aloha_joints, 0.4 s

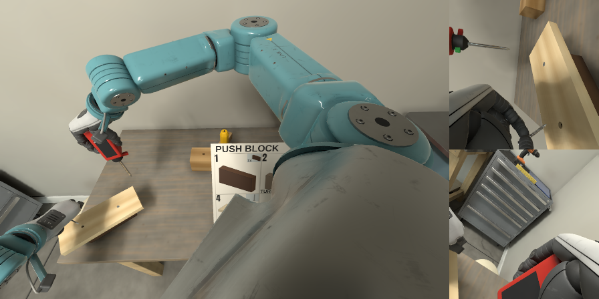R joints 97 46 -95 113 59 -59 52, 518 -136 278, 7 1 -100, 91 41 7, 29, tips -9 24 120, 23 62 124, 7 73 126. L joints 68 29 -90 93 28 -36 1, 553 36 123, 58 10 -81, -23 97 -5, 0, tips 18 -39 106, 19 -53 108, 6 -45 64. Torso joints 375. Base. Head -55 49. Camera 91 -64 628, 37 -54 -76, -82 -57 0
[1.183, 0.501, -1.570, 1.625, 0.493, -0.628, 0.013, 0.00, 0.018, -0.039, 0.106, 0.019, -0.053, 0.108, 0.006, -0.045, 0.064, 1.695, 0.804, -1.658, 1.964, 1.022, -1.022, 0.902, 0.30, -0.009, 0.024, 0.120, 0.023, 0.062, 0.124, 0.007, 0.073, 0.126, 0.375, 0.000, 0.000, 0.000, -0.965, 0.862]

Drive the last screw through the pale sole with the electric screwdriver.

[0.978, 0.510, -1.463, 1.731, -0.063, -0.714, 0.132, 0.00, 0.019, -0.041, 0.106, 0.020, -0.049, 0.105, 0.006, -0.045, 0.064, 1.698, 0.804, -1.657, 1.966, 1.024, -1.026, 0.902, 0.15, 0.014, 0.071, 0.100, 0.020, 0.037, 0.112, 0.005, 0.052, 0.118, 0.375, 0.000, 0.000, 0.000, -0.965, 0.862]
